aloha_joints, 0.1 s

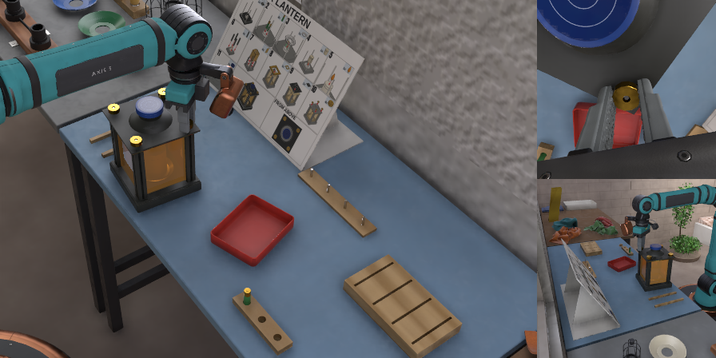R joints 21 -1 95 0 86 55, 603 -212 1017, 0 0 -100, 97 24 0, 22. Base. Camera -427 -956 2105, 63 33 -70, 50 -86 4
[0.374, -0.025, 1.665, 0.003, 1.503, 0.959, 0.20, 0.000, 0.000, 0.000]

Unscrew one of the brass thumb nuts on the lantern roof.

[0.373, -0.029, 1.671, 0.001, 1.492, 0.340, 0.00, 0.000, 0.000, 0.000]
